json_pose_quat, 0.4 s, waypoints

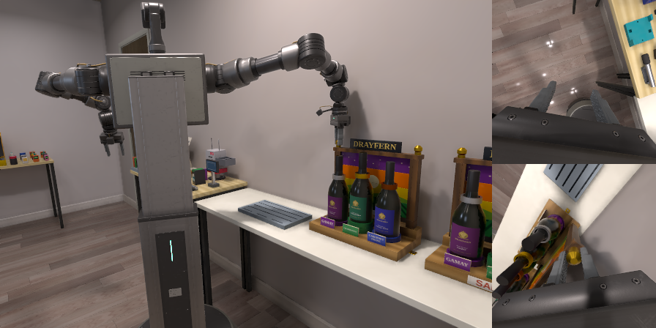R -32 -744 367, 0 0 -100, 98 -19 0, 26. L 514 296 309, 34 -3 -94, -9 -100 0, 66. Base. Camera -1237 -75 542, 96 -20 -19, -21 -98 -4
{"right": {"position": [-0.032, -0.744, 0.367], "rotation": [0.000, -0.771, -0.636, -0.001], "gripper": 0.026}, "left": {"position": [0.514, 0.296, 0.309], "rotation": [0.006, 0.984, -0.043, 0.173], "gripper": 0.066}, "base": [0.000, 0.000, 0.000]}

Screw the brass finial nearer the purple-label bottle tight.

{"right": {"position": [-0.032, -0.743, 0.369], "rotation": [0.000, -0.806, -0.592, -0.001], "gripper": 0.018}, "left": {"position": [0.514, 0.297, 0.308]}}
